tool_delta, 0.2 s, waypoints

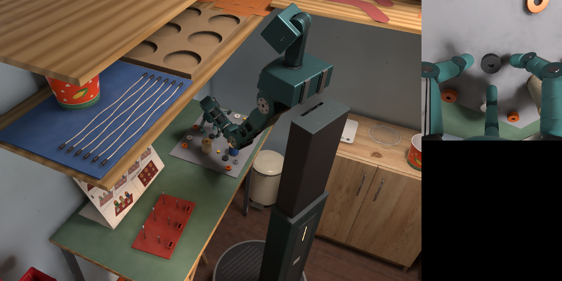R 17 1298 1542, 0 100 0, -33 0 -94, 57, tips 0 -37 152, 32 18 152, -31 18 153. Base. Camera 2223, 1 66 75, 100 -1 0

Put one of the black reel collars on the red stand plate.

R499499506500500500491t500505500i496498500m505497500 B500500500
